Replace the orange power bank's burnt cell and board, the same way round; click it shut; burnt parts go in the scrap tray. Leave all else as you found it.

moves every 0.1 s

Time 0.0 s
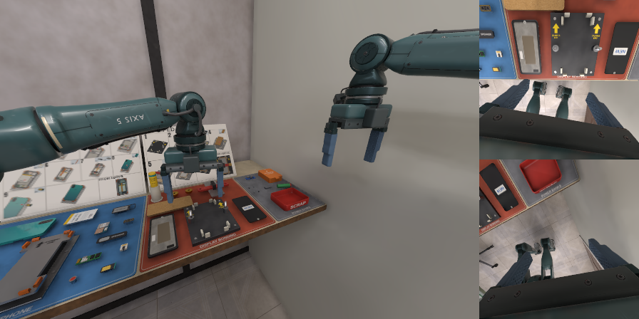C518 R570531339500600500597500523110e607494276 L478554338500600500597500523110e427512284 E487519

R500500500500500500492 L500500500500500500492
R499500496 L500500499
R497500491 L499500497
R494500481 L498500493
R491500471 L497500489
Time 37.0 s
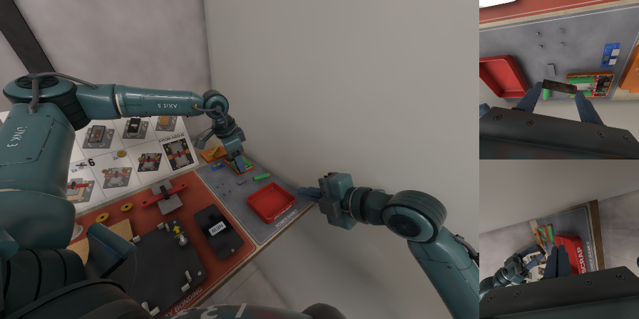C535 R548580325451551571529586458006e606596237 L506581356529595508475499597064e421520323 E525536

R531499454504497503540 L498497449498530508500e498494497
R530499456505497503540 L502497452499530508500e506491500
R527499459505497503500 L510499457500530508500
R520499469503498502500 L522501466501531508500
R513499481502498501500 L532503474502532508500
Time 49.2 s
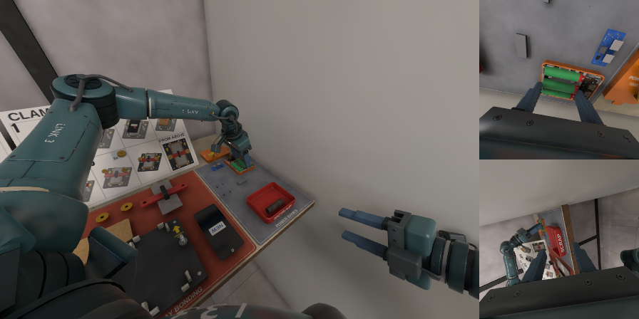C535 R563580303445543571527590466050e618591202 L508591377524595518440500580064e433521329 E525536

L500505500
L500506500
L500507500
L500510500
L500511500
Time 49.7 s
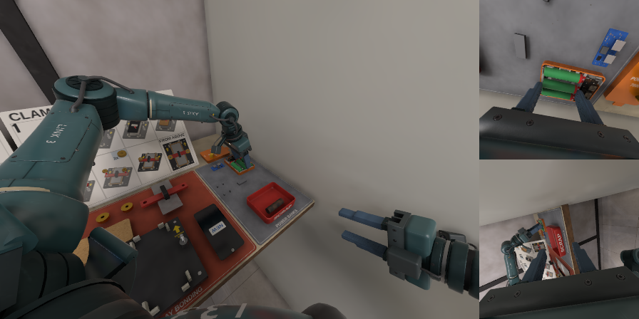C535 R563580303445543571527590466050e618591203 L509592377524595519440500580064e433521329 E525536

L499512500
L499512500
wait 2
L499509500
L499506500
L500502500
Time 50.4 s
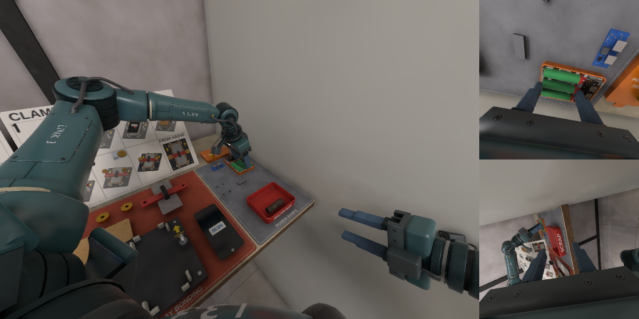C535 R563580303445543571527590466050e618591202 L508593377525595519440500580064e433522329 E525536

L500499500
L500496500
L500494500
L500495500
hold
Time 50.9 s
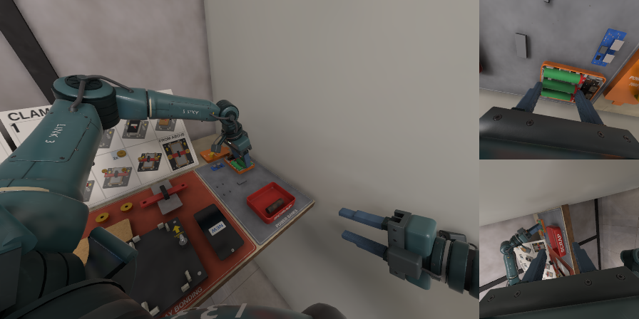C535 R563579303445543571527590466050e618591202 L508591377524595518440500580064e433521329 E525536

hold
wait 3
L500501500
L500502500
L500503500
L500502500500500500510
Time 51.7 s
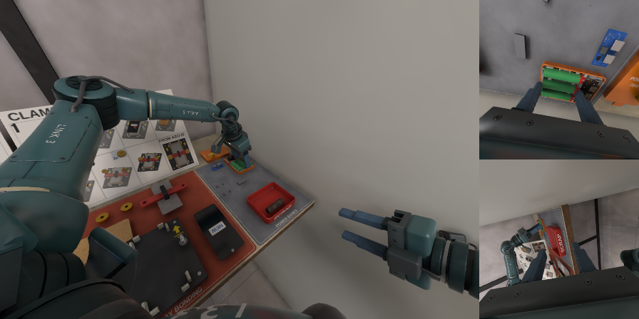C535 R563580303445543571527590466050e618591202 L508592377524595518440500580064e433521329 E525536

L500501499500500500508
hold
L500500500
hold
hold
L500497500
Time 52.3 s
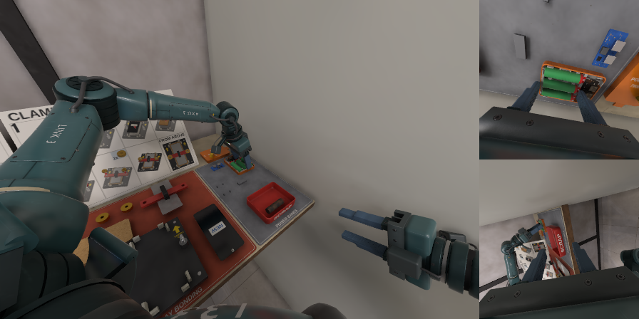C535 R563580303445543571527590466050e618591202 L508592377524595518440500580072e433522329 E525536

L499493500500500500469
L498488500500501500500
L495487500499505501500
L490490499498520504500
L487494499497535507500
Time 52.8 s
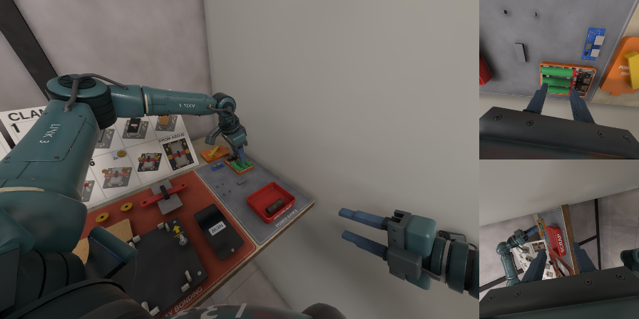C535 R563580303445543571527590466050e618591202 L505586377523597511459499591041e431521328 E525536

L484497499497540507500
L484498500498539507500e505502502
L487499504499538507500
L492500507501538507500
L496502511502538507500
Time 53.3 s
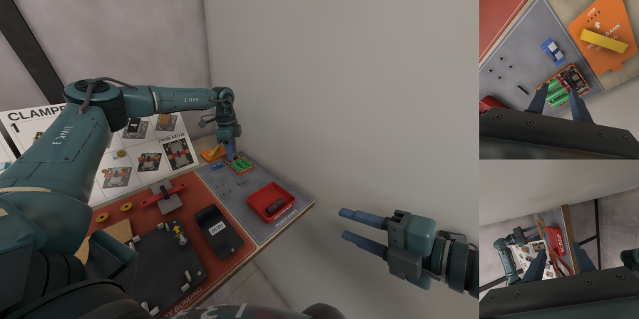C535 R563580303445543571527590466050e618591202 L498586379512599496531500595041e436523330 E525536

L499502515503538507500
L501502517504541507500
L501502516505541506500
L501502512504526504500
L501501507502509502500
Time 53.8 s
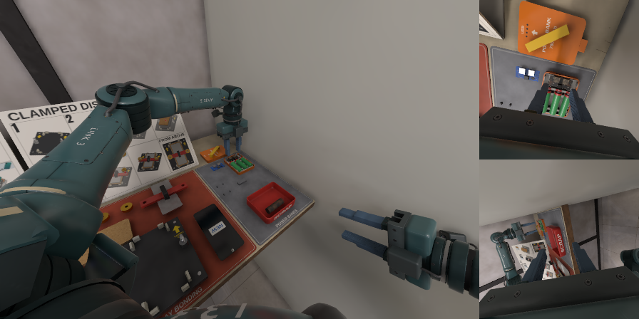C535 R563580303445543571527590466050e618591202 L499587386500600499580501560041e446525333 E525536

L501501503
L500500501500500500500
hold
hold
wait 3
L501505500
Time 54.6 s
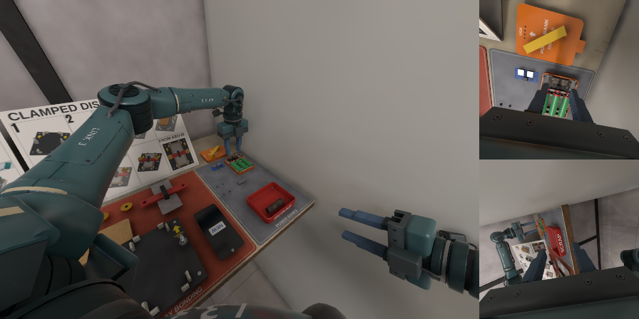C535 R563580303445543571527590466050e618591202 L499587387499600500580501560041e447525333 E525536

L501511500500500499500
L501514501e500503500
L500514501
L500511500501500500500
L500508500
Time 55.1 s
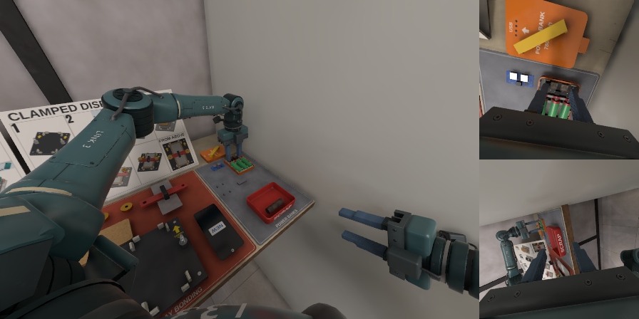C535 R563580303445543571527590466050e618591202 L499594387500600500580500560041e447528333 E525536

hold
hold
L500500500500500500494
hold
L500500500500500500494
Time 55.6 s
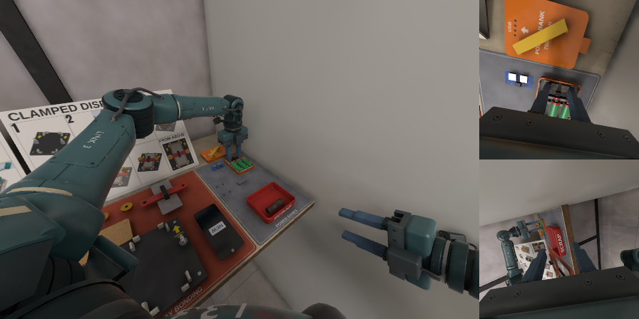C535 R563580303445543571527590466050e618591202 L499595387500600500580500560033e447528333 E525536

L500500500500500500494
hold
L500500500500500500494
L500500500500500500494
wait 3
L500497500
L500492500
L500486500
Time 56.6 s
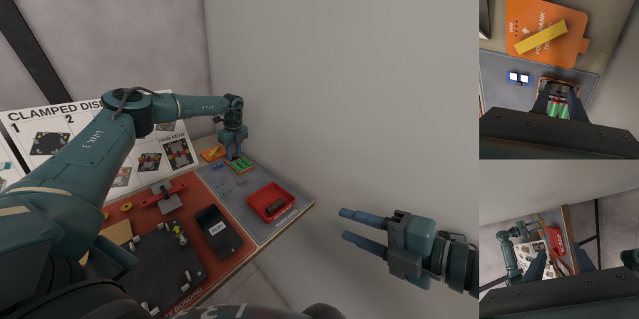C535 R563580303445543571527590466050e618591202 L499593387500600500580500560032e447527333 E525536

L501482499
L503482493
L507483485
L513487473
L519491462
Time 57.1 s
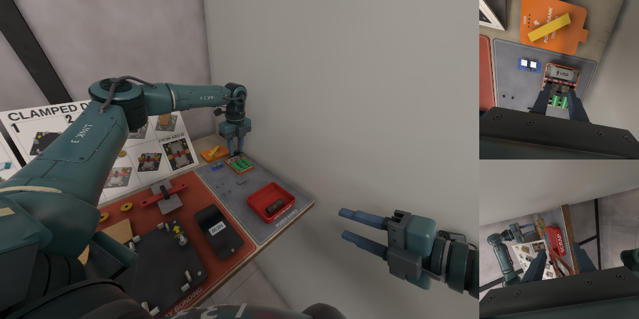C535 R563580303445543571527590466050e618591202 L503584380500600501580500560032e445522332 E525536

L522494455
L523495453e498488496
L523497452499499500500e502488497
L523501452e506491498
L524504452
